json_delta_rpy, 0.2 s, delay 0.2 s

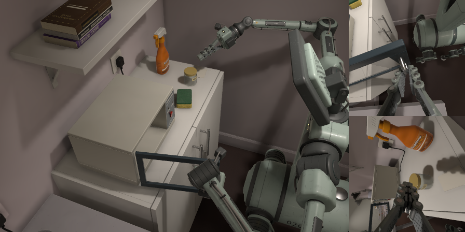R 604 -307 925, 62 66 -43, -29 -32 -90, 0. L 356 315 912, 3 -48 -88, -100 -7 1, 9. Camera 214 882 1779, 29 -65 -70, -92 -38 -4

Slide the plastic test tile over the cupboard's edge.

{"right": {"position": {"x": 4.1, "y": -10.4, "z": -9.6}, "rotation": {"roll": -0.4, "pitch": 1.0, "yaw": -2.2}}, "left": {"position": {"x": -0.3, "y": 12.6, "z": 0.0}, "rotation": {"roll": -0.1, "pitch": 0.2, "yaw": -2.8}, "grip": 0.00}}
